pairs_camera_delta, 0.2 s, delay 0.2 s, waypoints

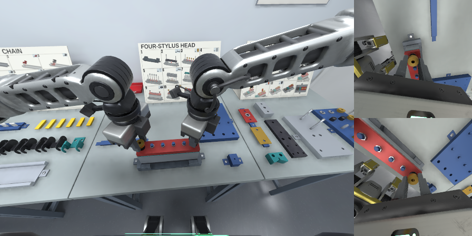R 57 65 366, 0 67 75, 51 -64 57, 26. L -113 75 356, 0 67 74, 32 -70 63, 26. Base. Head 0 48. Camera 1310, 0 -67 -74

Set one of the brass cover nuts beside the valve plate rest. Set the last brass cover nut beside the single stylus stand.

R: position x=+2 y=-10 z=-10 rotation rx=+0.0 ry=+0.1 rz=+0.5 grip=-26 | L: position x=-2 y=-10 z=-10 rotation rx=-0.2 ry=+0.5 rz=+0.6 grip=-26 | base forward=+0 left=+0 turn_left=+0.0 | head pan=+0.1 tilt=-0.1
